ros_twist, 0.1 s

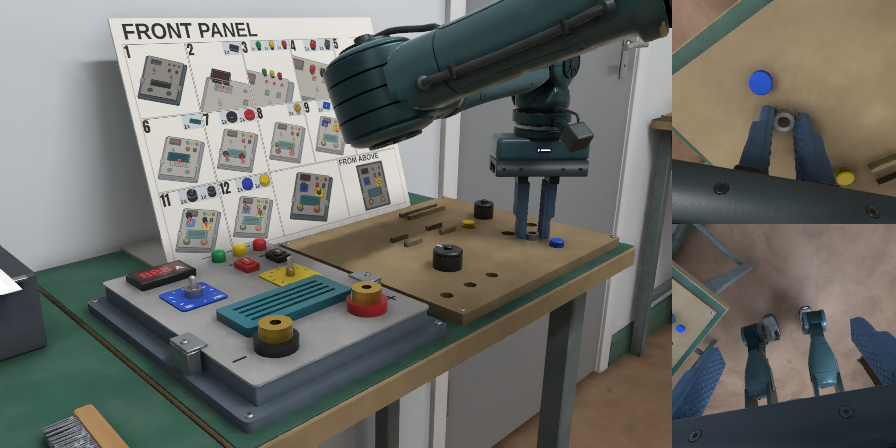R 412 -63 270, 0 0 -100, 0 -100 0, 110. L 399 218 14, 0 0 -100, 19 98 0, 17. Base. Camera -338 581 269, 94 -14 -30, -15 -99 -1

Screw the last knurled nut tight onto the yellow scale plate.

right_twist: {linear: {x: 0.000, y: 0.000, z: 0.000}, angular: {x: 0.00, y: 0.00, z: 0.00}}
right_gripper: {position: 0.110}
left_twist: {linear: {x: -0.017, y: 0.036, z: 0.038}, angular: {x: 0.00, y: 0.00, z: 0.14}}
left_gripper: {position: 0.000}
cmd_vel: {linear: {x: 0.000, y: 0.000}, angular: {z: 0.00}}
